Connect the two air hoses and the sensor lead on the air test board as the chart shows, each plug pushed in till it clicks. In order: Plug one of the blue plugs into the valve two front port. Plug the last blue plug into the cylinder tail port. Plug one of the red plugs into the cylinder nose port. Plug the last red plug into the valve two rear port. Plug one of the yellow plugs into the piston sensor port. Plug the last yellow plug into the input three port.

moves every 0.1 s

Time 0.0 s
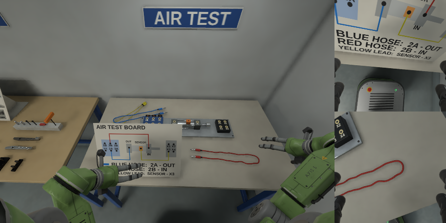C547 R625650333497590543589522459126t518426647i518574647m482574647r482426647e576633264 L454649307524587544596471504126t518574647i518426647m482426647r482574647e460639220

R499499499 L499500499t500499500i500501500m500501500r500499500
Rt500506500i500494500m500494500r500506500 L494497502501498501500t500494500i500506500m500506500r500494500
Rt500512500i500489500m500489500r500511500 L486493506502496502500t500488500i500512500m500512500r500488500e501498507
Rt500511500i500489500m500489500r500511500 L475488511503492504500t500489500i500511500m500511500r500489500
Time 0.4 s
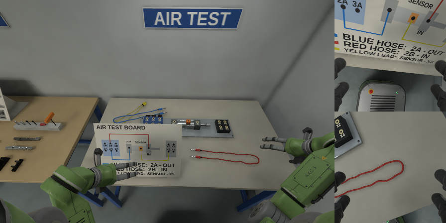C547 R625651333497590542589522459113t518435647i518565647m482565647r482435647e576633265 L450648309521586546596473507113t518565647i518436647m482436647r482565647e460640222

Rt500509499i500490499m500490499r500510499 L465483517504488506500t500491500i500511500m500511500r500489500
Rt500506500i500489500m500489500r500511500 L458480520505485507500t500494500i500511500m500511500r500489500
Rt500505500i500489500m500489500r500511500 L455477522505484508500t500495500i500511500m500511500r500489500
Rt500505500i500488500m500488500r500512500 L454477522505484508500t500495500i500511500m500511500r500489500
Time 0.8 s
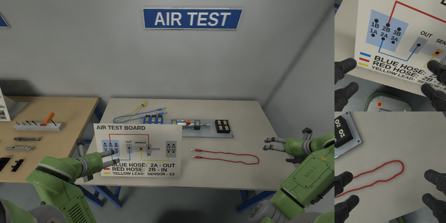C547 R625651333497590542589522459092t518444647i518552647m482552647r482448647e576633264 L432640317502584554595481526091t518556647i518449647m482449647r482551647e457640233

Rt500507500i500489500m500489500r500511500 L454477522505484508500t500493500i500511500m500511500r500489500
Rt500508500i500489500m500489500r500511500 L454477520505484508500t500492500i500511500m500511500r500489500
Rt500508500i500488500m500488500r500512500 L454476519505484508500t500492500i500511500m500511500r500488500
Rt500509500i500488500m500488500r500512500 L452476518505484508500t500491500i500512500m500512500r500488500
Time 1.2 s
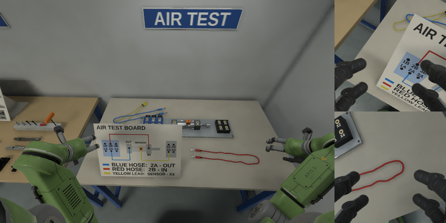C547 R625651333497590542589522459068t518454647i518538647m482538647r482462647e576633264 L413630326481580557588489546068t518546647i518462647m482462647r482538647e450640246

Rt500509500i500488500m500488500r500512500 L451476517504485508500t500491500i500512500m500512500r500488500
Rt500509500i500488500m500488500r500512500 L450476515504486508500t500492500i500512500m500512500r500488500
Rt500511500i500489500m500489500r500511500 L449476513504487507500t500489500i500511500m500511500r500489500
Rt500512500i500494500m500494500r500506500 L447476509503488506500t500488500i500506500m500506500r500494500
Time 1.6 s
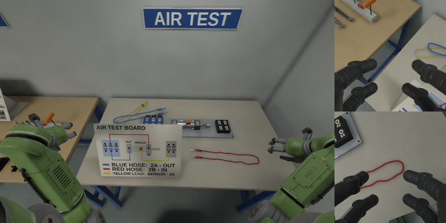C547 R625651333497590542589522459041t518467647i518524647m482524647r482476647e576633264 L391620332462574555579494561041t518533647i518476647m482476647r482524647e441637259

Rt500512500i500496500m500496500r500504500 L446475506502489506500t500487500i500504500m500504500r500496500
Rt500501499i500497499m500497499r500503499 L445475503502490505500t500497499i500506498m500506498r500494498
Rt500507498i500486496m500486496r500514496 L445475501502492505500t500490497i500518494m500518494r500482494
Rt500504500i500499500m500499500r500501500 L444475500502492505500t500498500i500501500m500501500r500499500
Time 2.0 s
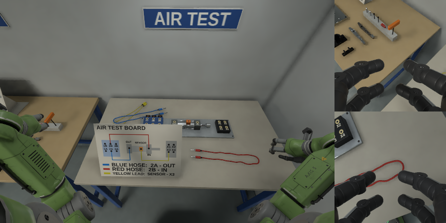C547 R625651333497590542589522459024t518476646i518515645m482515645r482485645e576633264 L368610334451570551570497571018t518522645i518487644m482487644r482512644e429631269

Rt500503501i500503501m500503501r500497501 L444476498502493504500t500492498i500507498m500507498r500494498
Rt500500501i500503501m500503501r500497501 L444476497502493504500t500500501i500491503m500491503r500509503
Rt500502500i500503500m500503500r500497500 L445475497502493504500
Ri500502500m500502500r500498500 L449477497502494504500
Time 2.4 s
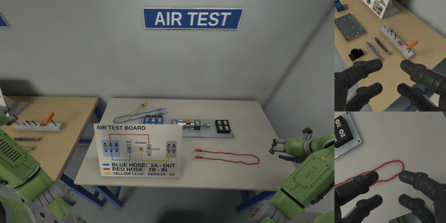C547 R625651333497590542589522459026t518478647i518520646m482520646r482480646e576633264 L345600333443567547563499578024t518521646i518481646m482481646r482519646e416623275

L456480496501495504500
L467485497501496503500
L478489498
L488494499501499501500
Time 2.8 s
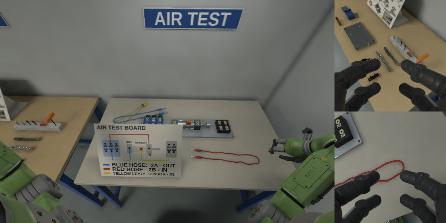C547 R625651333497590542589522459026t518479646i518521646m482521646r482479646e576633264 L332595332439565545559500580026t518521646i518479647m482479647r482521647e407617277

hold
L500499499
hold
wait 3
R501499498 L500499498
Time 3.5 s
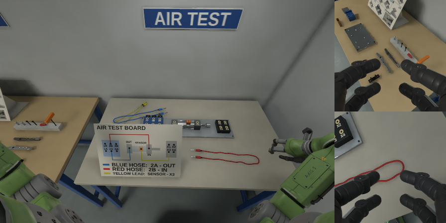C547 R625651333497591542589522459026t518479646i518521646m482521646r482479646e576633264 L331594332438564545559500581026t518521646i518479647m482479647r482521647e406617277

hold
hold
L501499498
B502500501
B508500503
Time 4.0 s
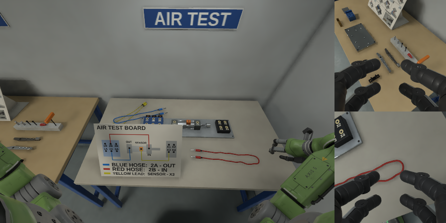C547 R626651333497590543589522459026t518479646i518521646m482521646r482479646e576633264 L331594332438564545559500581026t518521646i518479647m482479647r482521647e406617277

B517500507
B525500511
B533500514
B540500517
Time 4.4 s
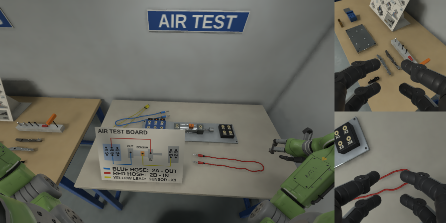C546 R626651334497590543589522459026t518479646i518521646m482521646r482479646e576633265 L331594332438564546559500581026t518521646i518479647m482479647r482521647e406617278

B546500519
B550500521
B554500523
B557500525
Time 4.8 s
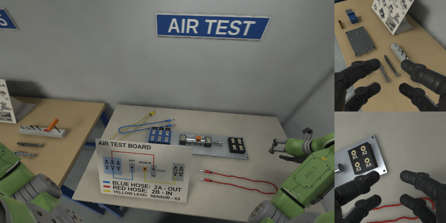C547 R626651333497590542589522459026t518479646i518521646m482521646r482479646e576633264 L331594332438564545559500581026t518521646i518479647m482479647r482521647e406617277

B559500525
B559500525
B557500524
B555500523
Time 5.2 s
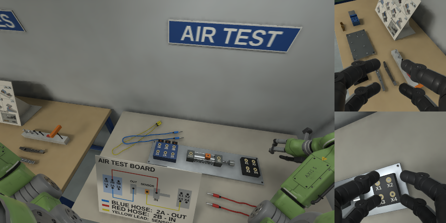C547 R626651333497591542589522459026t518479646i518521646m482521646r482479646e576633263 L331594332438565545559500581026t518521646i518479647m482479647r482521647e406617276

B551500522
B546500520
B540500517
B534500514
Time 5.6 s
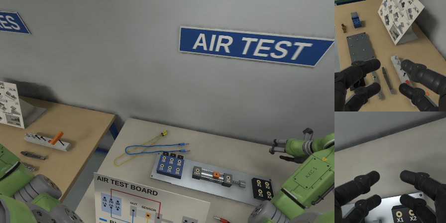C547 R626651332497591542589521459026t518479646i518521646m482521646r482479646e576633263 L331594331438564545559500581026t518521646i518479647m482479647r482521647e406617276

B526500511
B518500508
B509500504
hold
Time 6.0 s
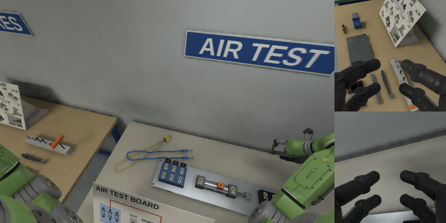C547 R626651332497591542589521459026t518479646i518521646m482521646r482479646e576633262 L331595331438565545559500581026t518521646i518479647m482479647r482521647e406616275

hold
hold
R500500500
hold
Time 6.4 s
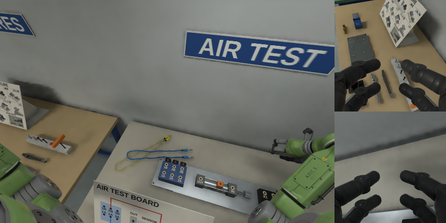C547 R626651333497590543589522459026t518479646i518521646m482521646r482479646e576633265 L331594332438564545559500581026t518521646i518479647m482479647r482521647e406617278

hold
hold
hold
hold
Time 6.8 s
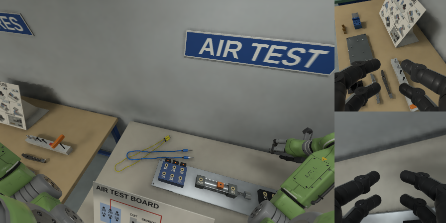C547 R626651333497591542589522459026t518479646i518521646m482521646r482479646e576633263 L331594332438564545559500581026t518521646i518479647m482479647r482521647e406617276

hold
R490504504499503505500
R478510511498506511500
R463517517496509517500
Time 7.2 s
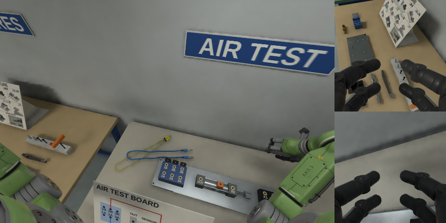C547 R621653335493591541585527455026t518479646i518521646m482521646r482479646e575633265 L331594332438564545559500581026t518521646i518479647m482479647r482521647e406617277

R451520519494512522500
R443521517492513525500
R441520515489514525500
R439518513486515525500
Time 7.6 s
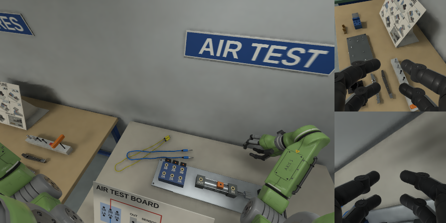C547 R598662342470589534563545437026t518479646i518521646m482521646r482479646e571635267 L331594332438564545559500581026t518521646i518479647m482479647r482521647e406617277

R438514512484515523500
R438508511483514521500
R440503511483514518500
R441495514483513515500
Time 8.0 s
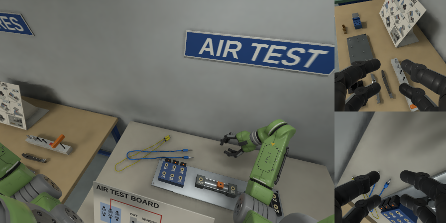C547 R571666347450584521534541415026t518479646i518521646m482521646r482479646e566637270 L331594332438564545559500581026t518521646i518479647m482479647r482521647e406617277

R443486517484512511500
R445478519486511508500
R445470521489511506500
R447464522492509504500
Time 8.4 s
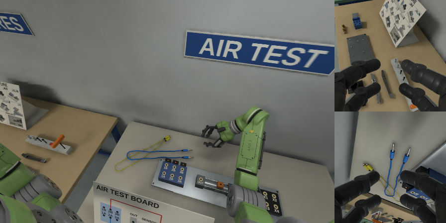C547 R547658354442581512514524404026t518479646i518521646m482521646r482479646e562635278 L331594331438564545559500581026t518521646i518479647m482479647r482521647e406617277

R449463521494508501500
R446467520493509498500
R442477519491510495500
R443500516489512488500
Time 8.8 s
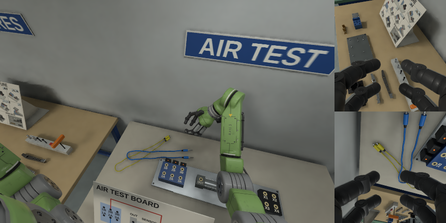C547 R524645363446584510502513401026t518479646i518521646m482521646r482479646e553629289 L331594331438564545559500581026t518521646i518479647m482479647r482521647e406617277

R449522512487513480500
R464540504488511473500
R480549497490507469500
R494552490492503466500
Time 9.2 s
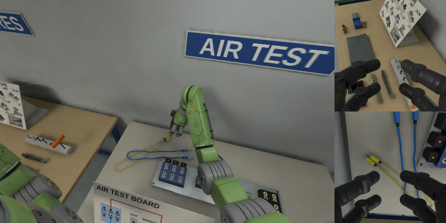C547 R509660365480598499488497401026t518479646i518521646m482521646r482479646e538624295 L332595331438565545559500581026t518521646i518479647m482479647r482521647e407617276

R504548486494500465500
R510539484496497465500
R513531484498495465500
R514522484499492465500
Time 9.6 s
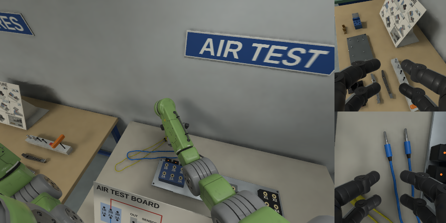C547 R512677360530595493489496401026t518479646i518521646m482521646r482479646e526623294 L332594331438564545559500581026t518521646i518479647m482479647r482521647e407617276

R514515485500490466500
R511507489501489469500
R509502491502490474500
R506498494502492482500
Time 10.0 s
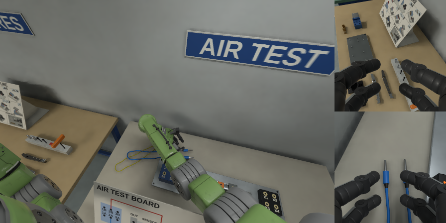C547 R517681356568574501502500400026t518479646i518521646m482521646r482479646e518622292 L332595331438564545559500581026t518521646i518479647m482479647r482521647e407617276

R504499496501494488500
hold
R502499498500499498500
hold
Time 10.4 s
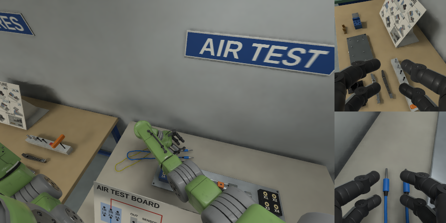C547 R518680355575566506507500400026t518479646i518521646m482521646r482479646e516622291 L332594331438564545559500581026t518521646i518479647m482479647r482521647e407617277

hold
R501499499
hold
R504502500
R509508501500499500500
R512512502500498500500
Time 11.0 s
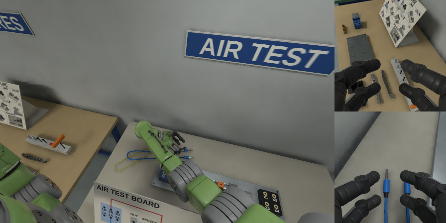C547 R520682356575565506508500400026t518479646i518521646m482521646r482479646e516622291 L332595331438564545559500581026t518521646i518479647m482479647r482521647e407617277

R513513502500497500500
R513514503501497501500
R515519503501496501500
R514519503
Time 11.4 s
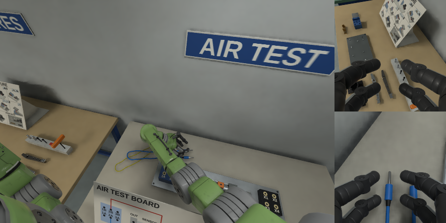C547 R525689358575566509512500401026t518479646i518521646m482521646r482479646e519625290 L332594331438564545559500581026t518521646i518479647m482479647r482521647e407617276

R510517502500498500500
R506512502
R504509500
R502504499
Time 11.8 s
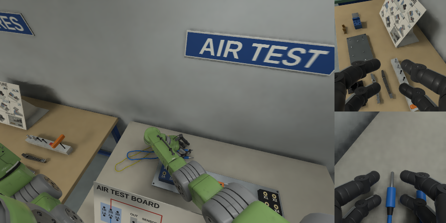C547 R528695359575565510514500401026t518479646i518521646m482521646r482479646e519624292 L332595331438564545559500581026t518521646i518479647m482479647r482521647e407617276

hold
hold
R501501498t500502500i500498500m500499500r500502500
R501502498t500505500i500496500m500496500r500504500
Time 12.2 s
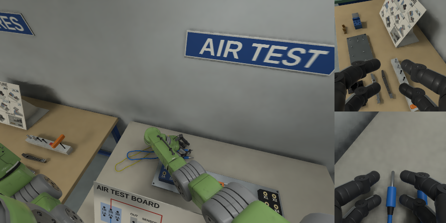C547 R528695359575566511514500401025t518480646i518521646m482520646r482479646e519624292 L332594331438564545559500581026t518521646i518479647m482479647r482521647e407617277

R501502498
Rt500505500i500496500m500497500r500504500
Rt500505500i500496500m500496500r500505500
Rt500505500i500496500
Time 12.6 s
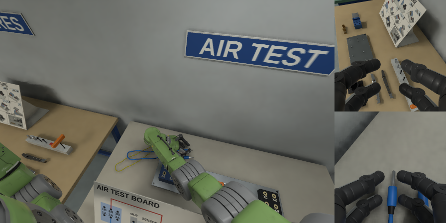C547 R528695360575566511514501401014t518486646i518516646m482518646r482481647e519624293 L332595332438564545559500581026t518521646i518479647m482479647r482521647e407617277

Rt500505500i500496500m500495500r500506500
Rt500505500i500496500m500496500
Rt500505500i500496500m500495500r500506499
Rt500505500i500496500m500495500r500507499
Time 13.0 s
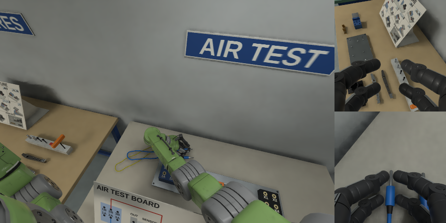C547 R527695360575566511514501401003t518493646i518511646m482513647r482483647e519624292 L332595332438564545559500581026t518521646i518479647m482479647r482521647e407617277

Ri500496500m500495500
Ri500496500m500495500r500507499
Ri500495500m500500499r500503499
Rt500503499i500496499m500495498r500507498
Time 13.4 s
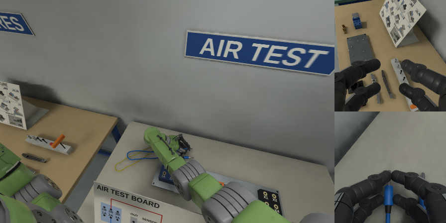C547 R527695360574566511514501401000t518495647i518508647m482510647r482483648e519624292 L332594332438564545559500581026t518521646i518479647m482479647r482521647e407617277

Rt500511494i500485492m500483492r500519492
Rt500520488i500473483m500471484r500532483
Rt500526483i500465475m500465476r500540475
Rt500525484i500466476r500539476
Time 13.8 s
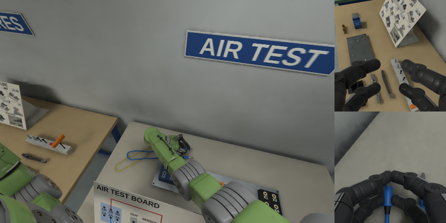C547 R527695360575566511514501401000t518497646i518507646m482507645r482485647e519624292 L332594331438564545559500581026t518521646i518479647m482479647r482521647e407617277

Rm500466477
Rr500539477
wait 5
R501492496
R499480496
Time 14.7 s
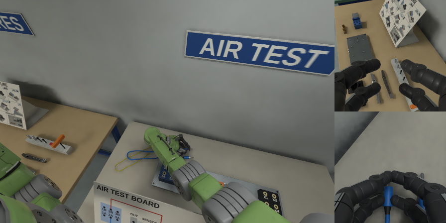C547 R528694359575566511514500401000t518497646i518507646m482507645r482485646e520625291 L332595331438564545559500581026t518521646i518479647m482479647r482521647e407617276

R491464499500500499500
R482455500499499497500
R474451500499499496500
R472450500499500496500
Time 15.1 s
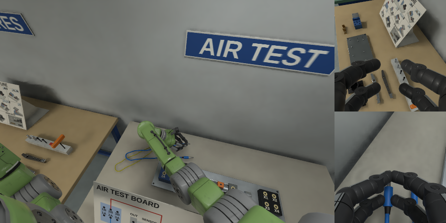C547 R521678359576564511515499401000t518497646i518507646m482507645r482485646e517623290 L332594331438564545559500581026t518521646i518479647m482479647r482521647e407617277

R480448500e486481507
R492446500499501499500
R509447499499501501500
R523449498500501501500
